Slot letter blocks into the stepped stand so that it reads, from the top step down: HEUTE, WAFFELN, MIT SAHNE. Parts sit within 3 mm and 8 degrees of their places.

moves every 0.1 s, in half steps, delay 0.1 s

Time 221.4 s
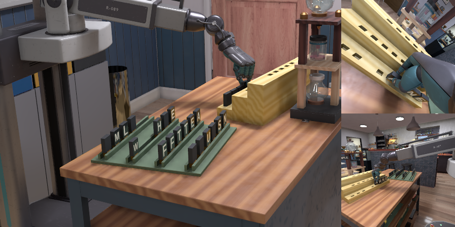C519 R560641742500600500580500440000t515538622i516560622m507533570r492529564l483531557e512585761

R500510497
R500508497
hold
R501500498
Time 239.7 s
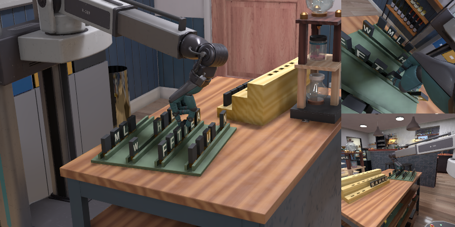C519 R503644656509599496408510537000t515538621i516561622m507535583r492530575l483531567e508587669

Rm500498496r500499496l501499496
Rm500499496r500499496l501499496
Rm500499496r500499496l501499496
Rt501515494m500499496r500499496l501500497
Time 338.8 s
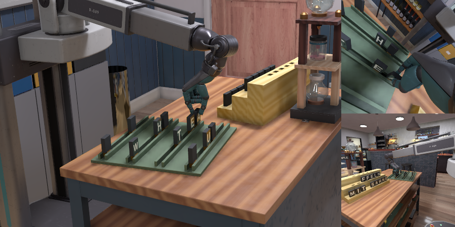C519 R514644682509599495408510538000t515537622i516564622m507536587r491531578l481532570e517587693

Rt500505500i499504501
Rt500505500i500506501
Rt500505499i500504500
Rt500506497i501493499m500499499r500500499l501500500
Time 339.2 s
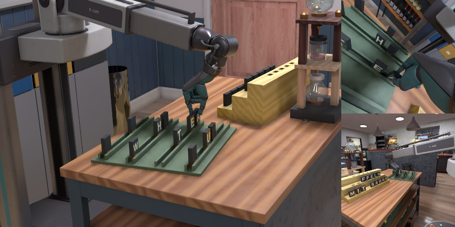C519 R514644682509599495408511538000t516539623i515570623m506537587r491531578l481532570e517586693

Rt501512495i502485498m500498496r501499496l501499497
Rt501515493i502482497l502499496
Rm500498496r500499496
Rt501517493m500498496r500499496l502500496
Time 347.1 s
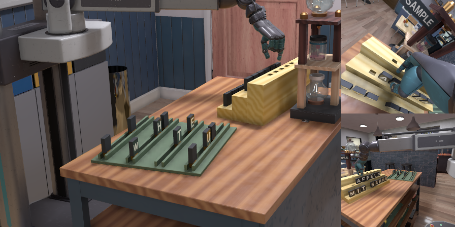C519 R586620753498600503570503429016t515523622i515572623m506536585r491531578l482533569e538567769

R413498405500558500500m500500501l500500501
R406500400500562500500
R403502398500564503500
R402502395500564503500
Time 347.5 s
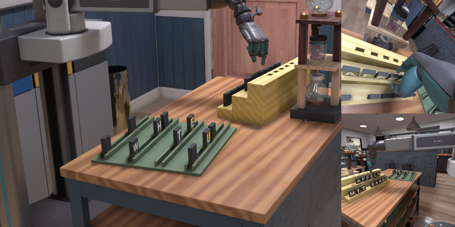C519 R567619733500600504535504406016t515523622i515572623m506536587r491531578l482532570e528566758

R404500396499564502500
R402500395499566502500
R404500396500564503500
R405502395500564503500
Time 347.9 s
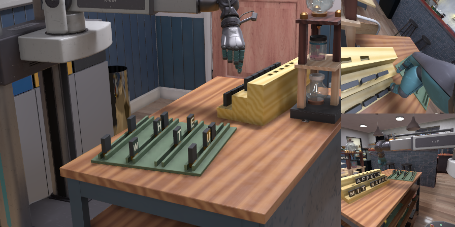C519 R547619711502600504488505401016t515523622i515572623m506536587r491531578l481532570e520566742

R405502395499564502500
R404502396499564502500
R403500398500564503500
R406500398500564503500
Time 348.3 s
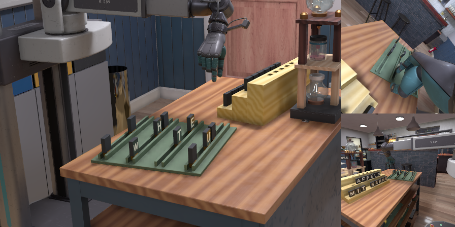C519 R526619689504600504445505417016t515523622i515572623m506536587r491531578l481532570e513566721

R406500398499564502500
R402502395500564500500
R404502396502564501500
R404502396500564503500
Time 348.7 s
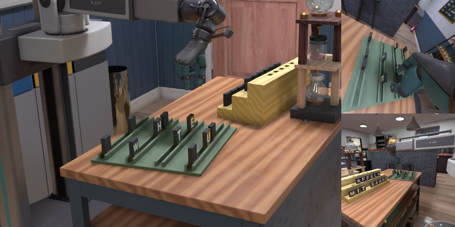C519 R506619668505600502413506450016t515523622i515572623m506536587r491531578l481532570e505566696

R404500396499564502500
R406500398500564500500
R406500398500562500500t500502500i500498500
R409502400500560503500i500497500
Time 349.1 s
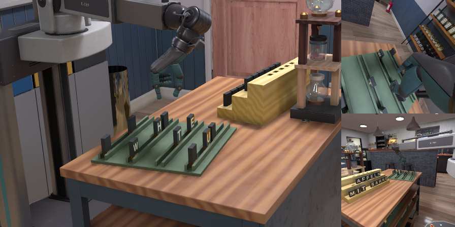C519 R486619646506600500400506495016t515523622i515572623m506536587r491531578l481532570e493566667

R415510409500556503500t501505499i501495500m500500499r500500499l501500500
R431528425500546500500t500501500i500499500m499500500r501500500l501500501
R448546445500536500500t500501500i500498500m499500500r500500499
R468564465499522502500t500507499i500492499m500499498r500499498l501500499
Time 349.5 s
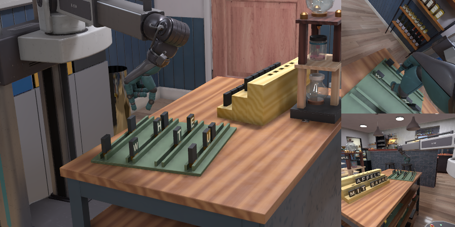C519 R469623628505600499406505533011t515526622i515568623m506536587r492531578l482532570e480571643

R485568482499510502500t500501500i500499500m501500500r499500500l500500501
R496550495l500500501
R500528500
R502510501
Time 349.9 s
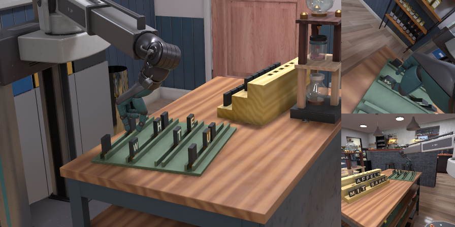C519 R466635624504600498409505540008t515528621i515567623m507536586r491531578l482532570e479580640

Rr500500499
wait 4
R502500501
hold
hold
R503506500500498500500
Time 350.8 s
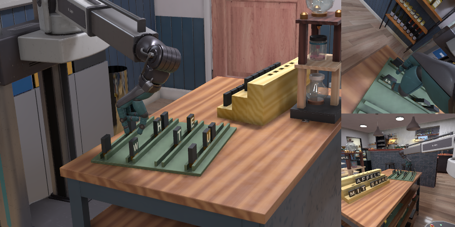C519 R466636625504600498409505540009t515527622i515567623m507536586r491531578l482532571e479581640

R504516501t500501501i500497500
R502528501500498500500t500504500i501494499
R502536501t500505500
R501530498t500505500
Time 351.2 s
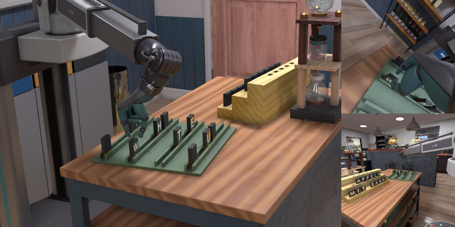C519 R466641625505600498408505539005t515530622i516563622m507536586r491531578l482532571e479586640

R503520500t500504500i500502500
R502510501t500504500i499507501
Rt500504500i499507501
Rt500504500i499506501
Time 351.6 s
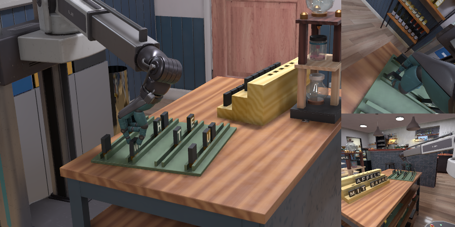C519 R466644625505600498408505539002t515535622i516566623m507536586r491531578l482532571e479588640

Rt500504500
Rt500504500i500501500
Rt500504500
Rt500504500
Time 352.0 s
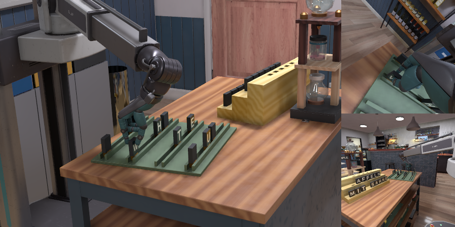C519 R466644625505600498408505539000t515539622i515570623m507537587r491531578l482532571e479588640

Rt500504500
Rt500501499i500498500
Rt500504497i500494499m500498497r500499497l501500498
Rm500498496r501499496l501500497
Rt500505498m500498496r501499496l502499496
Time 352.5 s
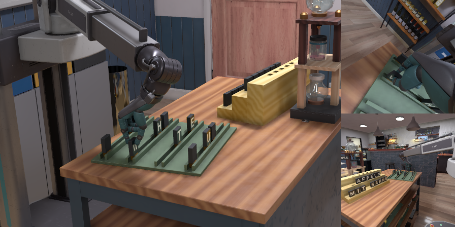C519 R466644625505600498408505539000t516540621i515566622m507536585r492531576l482532568e479588640

Rt500507498i501495500m500498496r500499496l501500497
Rt501513495i502489498m500498496r500499496l501499496
Rt501515494i502487497m500498496r500499496l501499496
Rm500498496r500499496l501500496
Rm500499496r500499496l501500496
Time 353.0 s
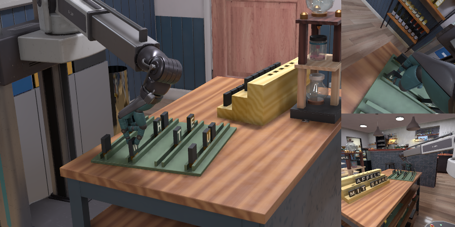C519 R466644625505600498408505539000t516541621i516564622m506535582r492529571l483531562e479588640

Rm500499496r500499496l501500497
Rm500499496r500499496l501500497
Rm500499496r500500496
R500494500m500499496r500500496l500500498
R500484500m500499496
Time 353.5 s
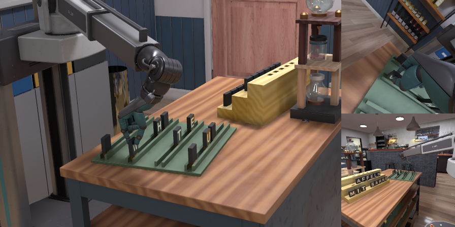C519 R466644625505600498408505539000t516541621i516564622m506534577r492528566l483531558e479588640

R502460501500498500500m501499496r500500497
R507434505500496500500m501499496
R516406516500490500500m500499496
R530390533500482500500
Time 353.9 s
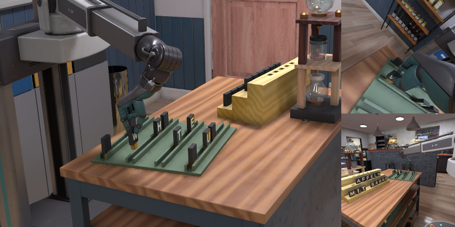C519 R467631626505600498407505535000t516542621i516565622m507533573r492528564l483531557e480576643

R552390555500470500500
R571404574500458503500m500500498
R586432590500446503500
R595458601500440503500
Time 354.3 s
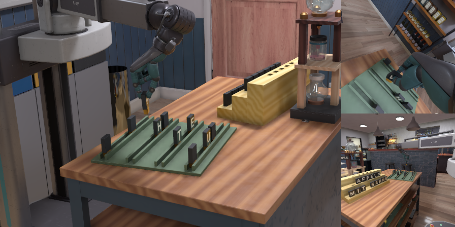C519 R481610641504600500400504506000t515542621i516565622m507533571r492528564l483531557e492559663

R599482603500440500500
R600494604500440500500
R599500603500440500500
R599502603500438500500
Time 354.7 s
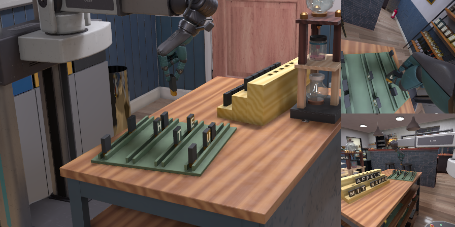C519 R502608663503600501407503463000t515542621i516565622m507533570r492528564l483531557e505557693

R597502602500440500500
R595502601500440500500
R597502602500440500500
R595500601500440500500t503513494
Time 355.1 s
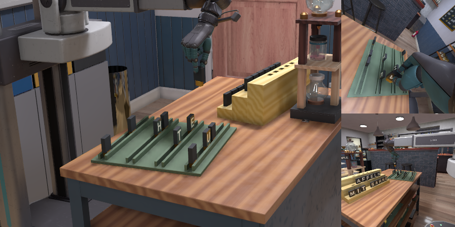C519 R522608685501600502432502426000t515542621i516565622m507533570r492528564l483531557e515557720

R597500602500440500500
R597500599500440500500
R598502600501440498500
R598502600501440498500t501512495i502487497
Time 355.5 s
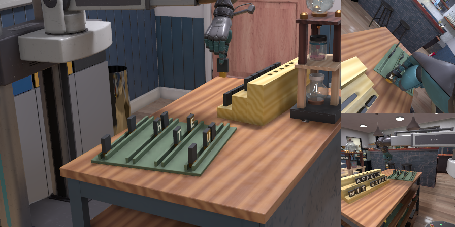C519 R542608708500600501471501404000t517542621i516565622m507533570r492528564l483531557e523558743

R597500602501440498500
R597500599501440498500
R597500599500440497500
R600500601500438497500
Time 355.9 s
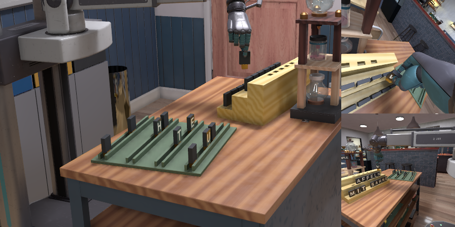C519 R563608730499600500515500401000t517542621i516565622m507533570r492528564l483531557e530558761

R599500603501438498500
R597500599501440498500
R596500596502442497500
R591504593502444497500
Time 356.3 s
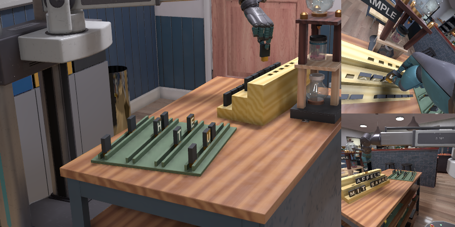C519 R583608752499600499556500417000t516542621i516565622m507533570r492528564l483531557e540558775

R579516579502450497500
R563532561501460498500
R541554536501474498500
R523568519502486497500
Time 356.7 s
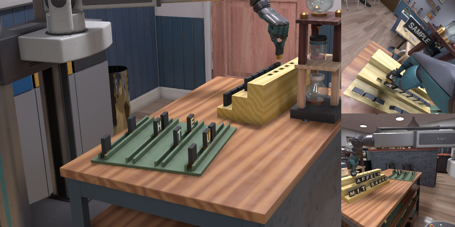C519 R596615767499600499578500438000t516542621i516565622m507533570r492528564l483531557e547563782

R511556505
R504534498
R501514496
R498504496500500500500
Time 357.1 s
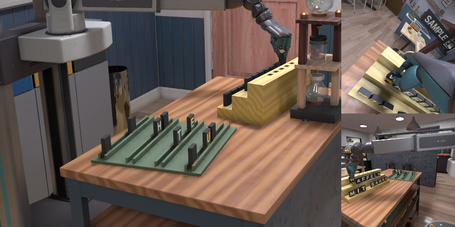C519 R598623768501600500579499439000t516542621i516565622m507533570r492528564l483531557e548571782

R500500497
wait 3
R498500496
hold
hold
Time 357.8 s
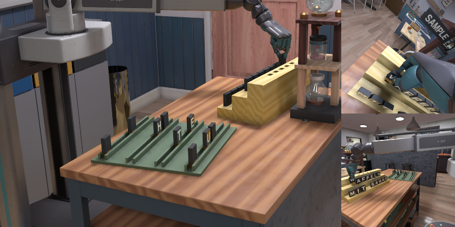C519 R597623768500600500579499439000t516542621i516565622m507533570r492528564l483531557e548571782

hold
R500500497
R500502497
R500506497
R500510497
R501512498
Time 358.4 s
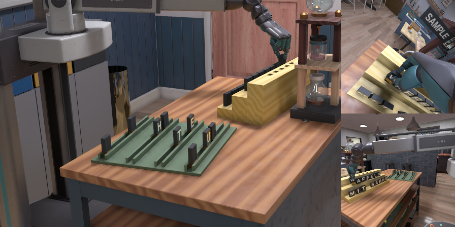C519 R597624767500600500579499439000t516542621i516565622m507533570r492528564l483531557e548572782

R501510498
R501510498
R500510497
R500512497
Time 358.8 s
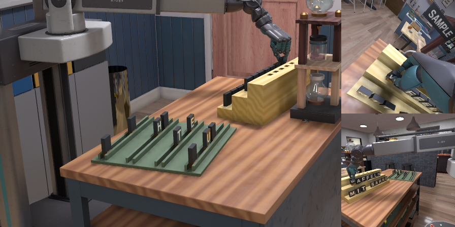C519 R598627767500600500579499439000t516542621i516565622m507533570r492528564l483531557e548574782

R500512497
R500512497t500511495
R498510499
R498510499
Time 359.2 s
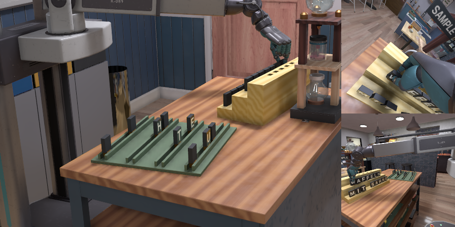C519 R597629767500600500580499439000t516542621i516565622m507533570r492528564l483531557e548576782

hold
R501498498
hold
hold
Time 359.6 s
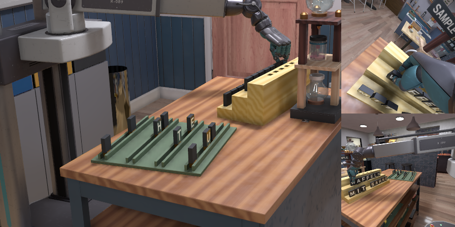C519 R597629767501600500579499439000t516542621i516565622m507533570r492528564l483531557e548576782

R500500497
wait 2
Rt501507497i501491498
Rt500502500i500498500r500500499
Rt500499500i500501500r500500501
Rr499500500
Ri500501500r500500499
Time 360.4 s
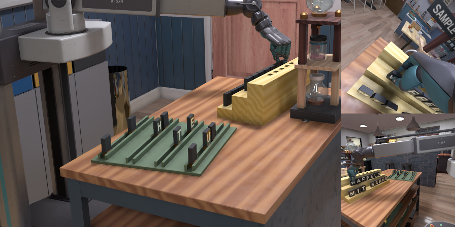C519 R597629767500600500579499439000t516541621i516567623m507533570r492528565l483531557e548576782

Rt500499500r500500499
Rt500497500i500503500
hold
Rt500496500m500500503r500500503l500500502
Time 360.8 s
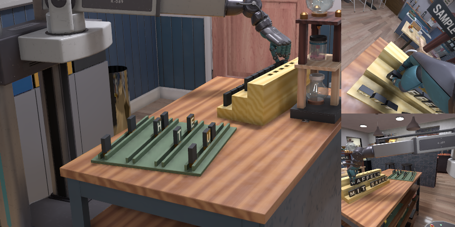C519 R597630767500600500579499439000t516538621i516569623m507533570r492528564l483531557e548576782

Rt500492500i500502500m500500507l500500505
Rt500491501m500502511r499502508l500501510
Rm500501506r499501506l500501507
R500498497t499493500i499502500m500501503l500501504
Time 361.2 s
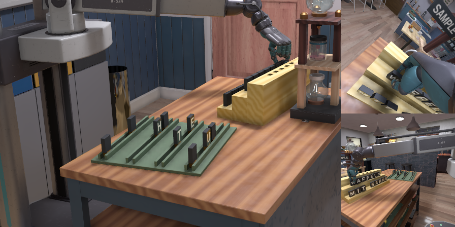C519 R597630767500600500579499439008t515530622i516571623m507534580r492530572l482531564e548576782

R501490496t499493500i499504500m500501503r500501503l500501502
R499478494500502500500t500495500i500503500r500501503l500501502
R494460491500506500500i500501500m499501503r500501503l500501502
R485452480502516501500i500498500m499501503r500501503l500501505
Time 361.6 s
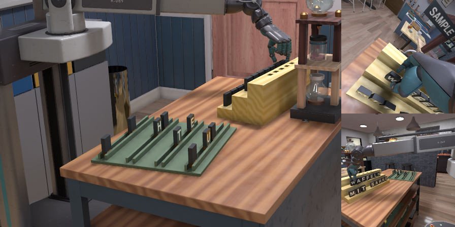C519 R597625767500600500578499438016t515524622i515574623m507535582r492530576l482532567e547572781

R465462459502532501500m500501503
R446480441502548501500m500501503
R429492424502564501500l500500501
R418498408503576502500m500501502
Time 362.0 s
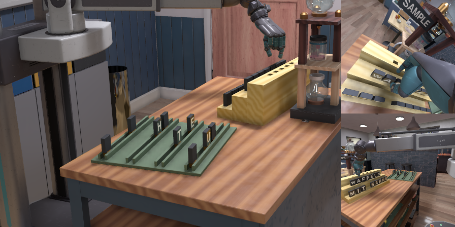C519 R587619755500600501554501416016t515523622i515572623m506536586r492531578l482532570e543567777

R412500399503582502500
R410500398503584502500
R408502397503586502500
R407502399503584502500
